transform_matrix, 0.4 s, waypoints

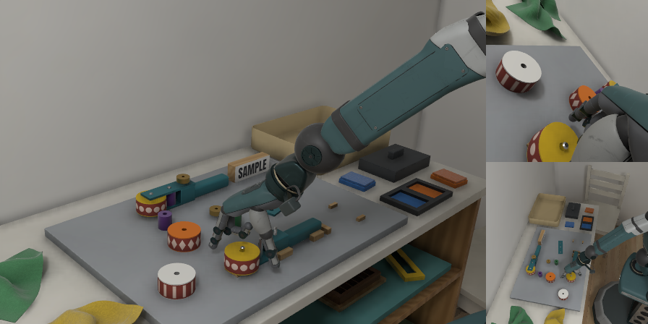R 427 268 870, 0 0 -100, 83 56 0, 71, tips 15 -12 123, 16 103 125, 6 44 74. Camera -310 691 1400, 80 -45 -40, -48 -88 4
matrix: -0.564 0.826 -0.002 0.427 0.826 0.564 -0.004 0.268 -0.002 -0.004 -1.000 0.870; gripper: 0.071; thumb: 0.015 -0.012 0.123; index: 0.016 0.103 0.125; middle: 0.006 0.044 0.074

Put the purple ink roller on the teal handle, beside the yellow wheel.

matrix: -0.568 0.823 0.000 0.430 0.823 0.568 0.002 0.268 0.002 0.001 -1.000 0.890; gripper: 0.057; thumb: 0.015 -0.001 0.124; index: 0.016 0.091 0.125; middle: 0.006 0.044 0.073
